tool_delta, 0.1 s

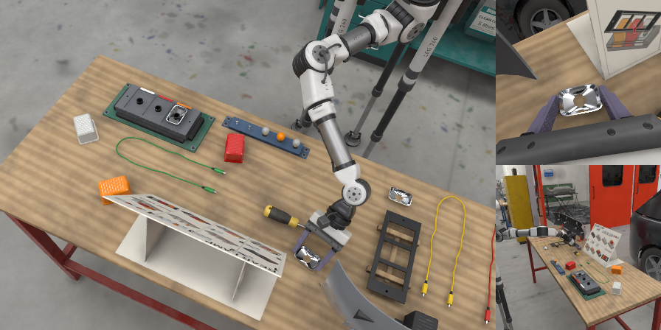R 253 1087 368, -45 71 -54, -77 -1 63, 69. Base. Camera 1106, 7 86 51, 100 -8 0

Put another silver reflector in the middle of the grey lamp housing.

R500500500500500500497
